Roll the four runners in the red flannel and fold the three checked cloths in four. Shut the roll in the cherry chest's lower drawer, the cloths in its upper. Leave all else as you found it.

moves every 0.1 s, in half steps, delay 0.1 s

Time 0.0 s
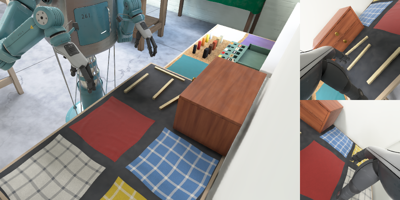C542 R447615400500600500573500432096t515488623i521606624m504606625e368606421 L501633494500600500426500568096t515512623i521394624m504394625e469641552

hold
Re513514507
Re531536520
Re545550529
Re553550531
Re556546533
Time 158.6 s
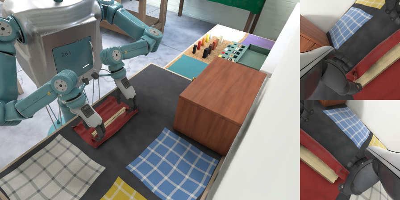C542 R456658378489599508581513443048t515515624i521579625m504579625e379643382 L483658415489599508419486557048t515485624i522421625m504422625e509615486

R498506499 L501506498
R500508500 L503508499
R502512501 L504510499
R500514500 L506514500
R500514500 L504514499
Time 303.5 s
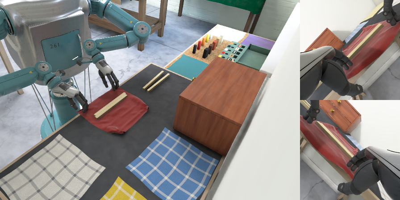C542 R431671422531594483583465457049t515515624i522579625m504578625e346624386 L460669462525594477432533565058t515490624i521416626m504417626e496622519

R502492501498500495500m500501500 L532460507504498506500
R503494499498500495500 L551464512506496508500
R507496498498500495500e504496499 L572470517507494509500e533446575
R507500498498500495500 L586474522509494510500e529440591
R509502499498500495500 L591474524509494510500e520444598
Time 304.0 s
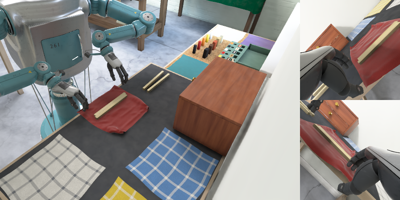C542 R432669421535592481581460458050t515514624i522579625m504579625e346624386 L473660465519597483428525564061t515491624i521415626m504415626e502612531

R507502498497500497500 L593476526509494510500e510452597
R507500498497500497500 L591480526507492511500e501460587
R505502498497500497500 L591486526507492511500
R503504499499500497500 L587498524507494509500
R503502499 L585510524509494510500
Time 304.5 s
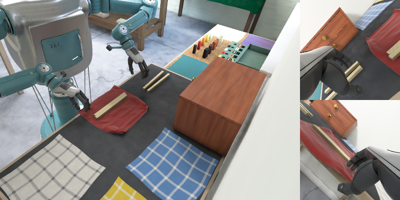C542 R434670421538590479580456459050t515514624i522579625m504579625e347625387 L497655472510599492422513561061t515491624i521415626m504415626e505600555

R501502498 L583516523509494512500
R500504500 L581518522507494511500
R500504500 L569520520506494508500
L553524517504496506500
L533526509
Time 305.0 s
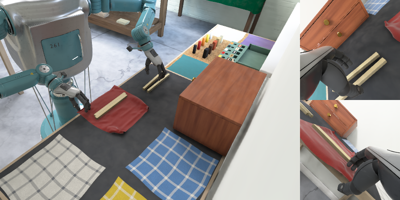C542 R434670421539590479580456459050t515514624i522579625m504579625e347626387 L517660478501600499418501557061t515491624i521415626m504415626e503599564

L513528505e501500498
L502528501e502500494
L500524500e501508492
L500520500
L500514500500500500500
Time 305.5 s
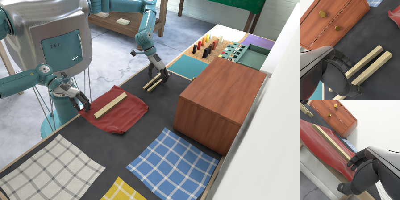C542 R434670421539590479580456459050t515514624i522579625m504579625e347626387 L520667479501600500418501557061t515491624i521415626m504415626e503600564

hold
hold
hold
Lt500494500i500504500m500505500
hold
Lt500494500i500504500m500505500
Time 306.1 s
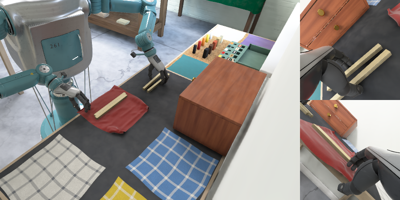C542 R434670421539590479580456459050t515514624i522579625m504579625e347626387 L520668479501600500418500557056t515488624i521417626m504417626e503601564

Lt500496500i500504500m500506500
Lt500496500i500505500m500506500
Lt500496500i500505500m500506500
Lt500496500i500506500m500506500
Lt500496500i500506500m500506500
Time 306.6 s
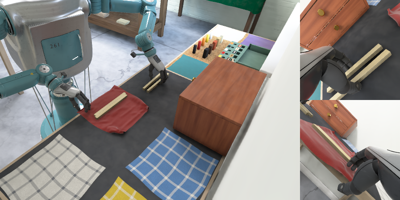C542 R434670421539590479580456459050t515514624i522579625m504579625e347626387 L520668479501600500418501557042t515482624i521424626m504426626e503601564

Lt500496500i500506500m500506500
Lt500496500i500506500m500506500
Lt500495500i500506500m500506500
Lt500495500i500507500m500506500
Lt500495500i500507500m500506500
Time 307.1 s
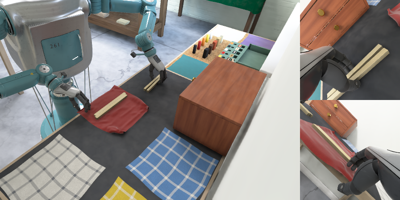C542 R434670421539590479580456459050t515514624i522579625m504579625e347626387 L520668479501600500418501557026t515476625i521434626m504435626e503601564

Lt500495500i500507500m500506500
Lt500498499i500502499m500502499
Lt500494498i500504498m500502498
Lt501488497i500506498m500503498
Lt501482496i499510497m500505498
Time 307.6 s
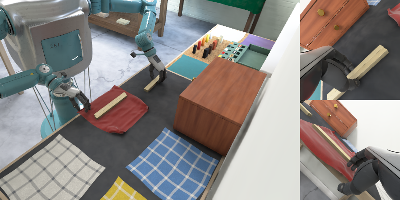C542 R434670421539590479580456459050t515514624i522579625m504579625e347626387 L520668479501600500418500557020t515474624i521438625m504439625e503601564

Lt501483496
Lt501483495i499511496m500507497
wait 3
Lm501506498
hold
hold
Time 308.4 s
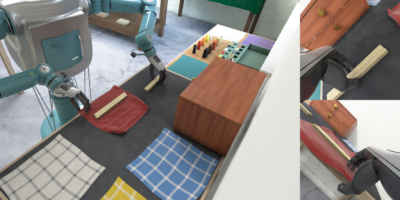C542 R434670421539590479580456459050t515514624i522579625m504579625e347626387 L520668479501600500418501557019t515473624i521439625m504439625e503601564

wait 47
Li500510497
hold
hold
Lm500507497
hold
hold
hold
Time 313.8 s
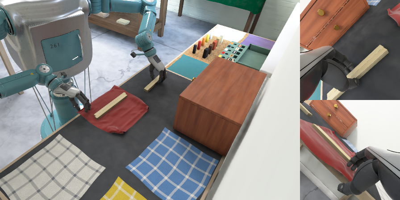C542 R434670421539590479580456459050t515514624i522579625m504579625e347626387 L520668479501600500418501557019t515472624i521438626m504439626e503601564

hold
hold
hold
Lt502484495
hold
hold
hold
Lt501484496
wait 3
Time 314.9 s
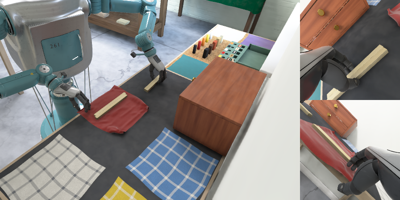C542 R434670421539590479580456459050t515514624i522579625m504579625e347626387 L520668479501600500418501557019t515473624i521439626m504439626e503601564

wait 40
Li499511497m500506498
hold
hold
Li500511496
hold
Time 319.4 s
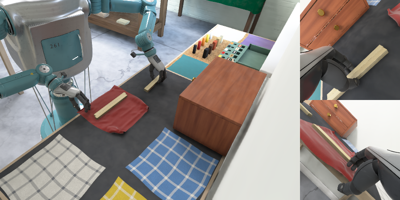C542 R434670421539590479580456459050t515514624i522579625m504579625e347626387 L520668479501600500418501557019t515473624i521439626m504439626e503601564

Lt501483495
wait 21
Lt502483495
hold
hold
hold
hold
hold
hold
hold
hold
hold
hold
Lm501506497
hold
hold
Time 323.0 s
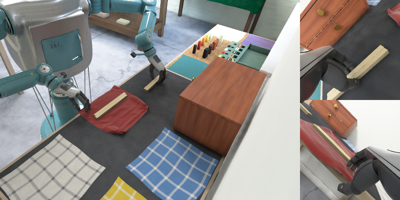C542 R434670421539590479580456459050t515514624i522579625m504579625e347626387 L520668479501600500418501557019t515473624i521439626m504439626e503601564

hold
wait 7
L500494500
L498484499m500506498
L499472497t502483496
L497464497
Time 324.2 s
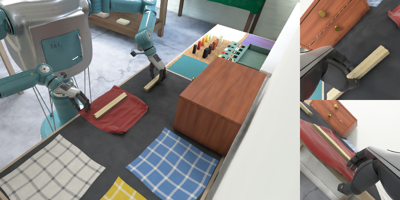C542 R434670421539590479580456459050t515514624i522579625m504579625e347626387 L519666479501600500418501557019t515473624i522439626m505439626e503600564

L489464490
L476468477t503483495
L460478458
L445484445502502501500
L437488438t502483495e512494424
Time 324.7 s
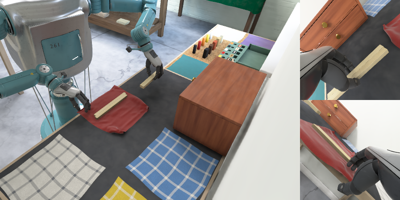C542 R434670421539590479580456459050t515514624i522579625m504579625e347626387 L513658472501600500418501557019t516473624i522439626m504439626e504598560

L435490437500504500500i499511496
L435488437t501483495
L433490436
L435494437500502500500e494500415
L437498439e490498416
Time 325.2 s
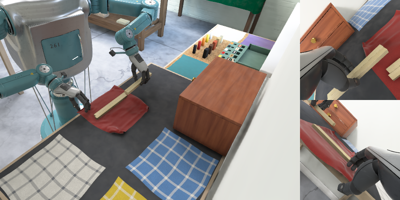C542 R434670421539590479580456459050t515514624i522579625m504579625e347626387 L495655455500600500419500559019t516473624i521439626m504439626e506598539

L438502440500502500500
L440510443
R500500500 L440512443499502502500
L439510444e472508429
L441510445498502499500e468506429
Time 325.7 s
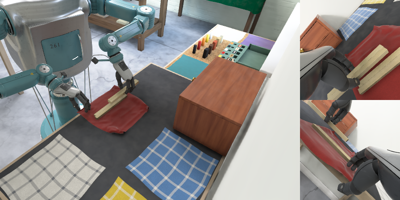C542 R434670421539590479580456459050t515514624i522579625m504579625e347626387 L479657440500600500420500560019t516473624i521439626m504439626e501600517

L443510446e465508432
L452514455500502500500
L465516468
L481520483
L494522494
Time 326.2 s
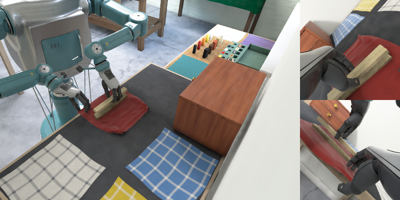C542 R434671421539590479580456459050t515514624i522579625m504579625e347626387 L467661428500600500421500561019t516473624i521439626m504439626e492603501

L500518500
L502512501
hold
L500502500
hold
